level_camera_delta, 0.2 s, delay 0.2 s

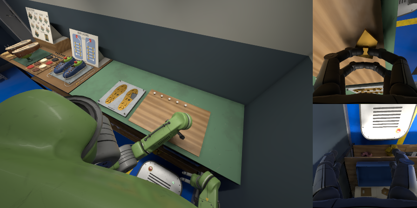R 239 849 -17, 0 100 0, -89 0 46, 126, tips 18 -74 147, 18 74 147, -18 74 147, -18 -74 147. L 68 682 267, -19 96 20, -73 0 -69, 7, tips 18 12 130, 18 -10 131, -18 -6 129, -18 5 129. Base. Head 27 54. Camera 1535, 0 81 58, 100 0 0

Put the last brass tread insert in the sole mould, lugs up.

R500500500500500500500i500500500m500500500r500500500 L465472547501513500493t500490494i500517490m500514491r500487492 B500500500
